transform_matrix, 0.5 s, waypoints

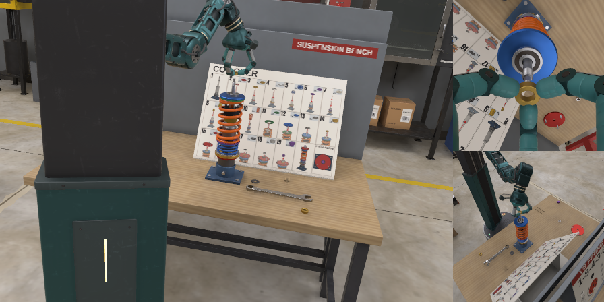R 528 -397 381, 0 0 -100, 13 99 0, 19, tips 0 -19 135, 15 9 136, -15 9 136. Base. Camera -895 -37 692, 90 -23 -37, -21 -97 9
matrix: -0.992 0.126 0.004 0.528 0.126 0.992 0.004 -0.397 -0.003 0.005 -1.000 0.381; gripper: 0.019; thumb: 0.000 -0.019 0.135; index: 0.015 0.009 0.136; middle: -0.015 0.009 0.136
base: 0.000 0.000 0.000

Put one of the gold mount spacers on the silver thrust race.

matrix: -0.991 0.135 0.004 0.528 0.135 0.991 0.004 -0.398 -0.003 0.005 -1.000 0.343; gripper: 0.004; thumb: 0.000 -0.014 0.132; index: 0.010 0.002 0.131; middle: -0.010 0.002 0.132
